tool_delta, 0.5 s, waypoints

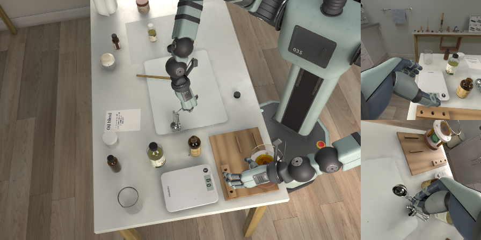R -50 1056 697, -20 93 29, 50 36 -79, 0, tips 12 36 104, 19 39 104, 5 42 104, -9 36 47. L 105 977 406, -43 68 59, 81 1 59, 72, tips 13 3 105, 18 -82 105, 3 -82 106, -10 -82 102. Base. Camera 1196, -6 86 51, 100 7 0

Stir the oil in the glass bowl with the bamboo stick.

R499503498500500500500t504521490i495484491m498487491r500500500 L500500500500500500501t500501499i500500500m500500500r500500500 B500500500
